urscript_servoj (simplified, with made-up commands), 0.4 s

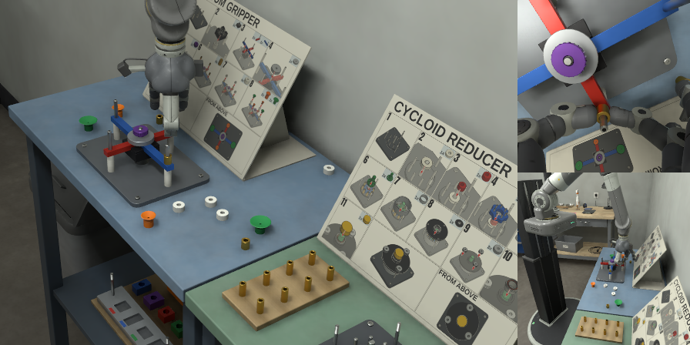R joints -21 46 -1 116 7 21 -77, 498 178 73, 0 5 -100, 16 99 5, 10, tips 0 -19 157, 30 95 176, 0 15 160, -30 95 176. Torso joints 921. Camera 224 -1316 962, 25 80 -55, 96 -27 5
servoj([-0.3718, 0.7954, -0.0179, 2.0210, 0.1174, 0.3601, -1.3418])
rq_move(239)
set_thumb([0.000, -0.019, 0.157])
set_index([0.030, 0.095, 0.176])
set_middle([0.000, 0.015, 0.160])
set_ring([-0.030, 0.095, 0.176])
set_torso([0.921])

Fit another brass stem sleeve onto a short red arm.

servoj([-0.3689, 0.8113, -0.0142, 2.0162, 0.1207, 0.3462, -1.3389])
rq_move(255)
set_thumb([0.000, -0.014, 0.155])
set_middle([0.000, 0.006, 0.155])
